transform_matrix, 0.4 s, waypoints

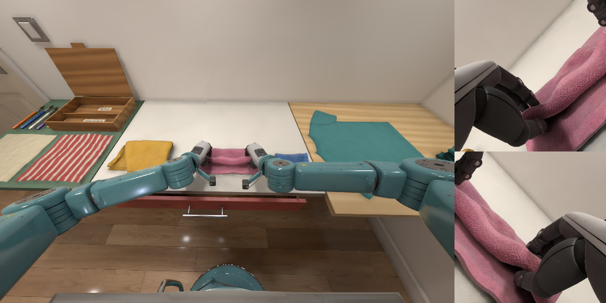R 531 -90 139, 33 6 -94, 93 18 33, 17, tips 16 33 123, 21 64 125, 4 66 125. L 541 81 139, 32 -6 -94, -93 18 -33, 17, tips 16 -33 124, 21 -64 125, 4 -65 125. Base. Head 0 50. Camera 172 0 624, 64 0 -77, 0 -100 0
right matrix: -0.191 0.926 0.327 0.531 0.982 0.180 0.064 -0.090 0.000 0.333 -0.943 0.139; gripper: 0.017; thumb: 0.016 0.033 0.123; index: 0.021 0.064 0.125; middle: 0.004 0.066 0.125
left matrix: -0.189 -0.927 0.324 0.541 -0.982 0.179 -0.060 0.081 -0.002 -0.330 -0.944 0.139; gripper: 0.017; thumb: 0.016 -0.033 0.124; index: 0.021 -0.064 0.125; middle: 0.004 -0.065 0.125
base: 0.000 0.000 0.000
head: -0.001 0.873

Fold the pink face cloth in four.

right matrix: -0.191 0.959 0.210 0.503 0.982 0.187 0.039 -0.090 -0.002 0.214 -0.977 0.142; gripper: 0.034; thumb: 0.015 0.022 0.124; index: 0.021 0.072 0.125; middle: 0.004 0.072 0.125
left matrix: -0.189 -0.961 0.204 0.513 -0.982 0.184 -0.047 0.081 0.007 -0.209 -0.978 0.142; gripper: 0.034; thumb: 0.015 -0.023 0.124; index: 0.021 -0.072 0.125; middle: 0.004 -0.071 0.125
